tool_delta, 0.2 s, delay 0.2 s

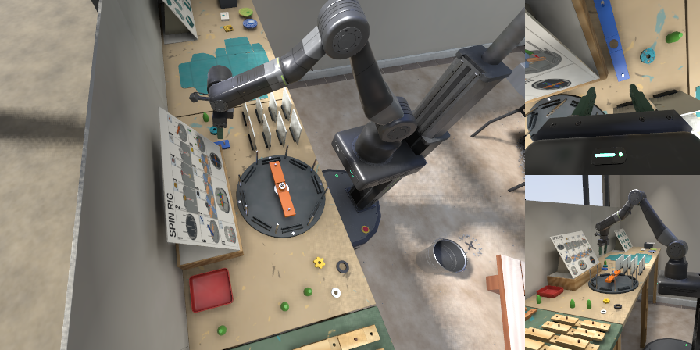R -145 758 610, -12 99 0, -2 0 100, 62. Base. Camera 917, 2 88 47, 100 -2 0

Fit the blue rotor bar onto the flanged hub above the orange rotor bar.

R526530568503502477500 B500500500
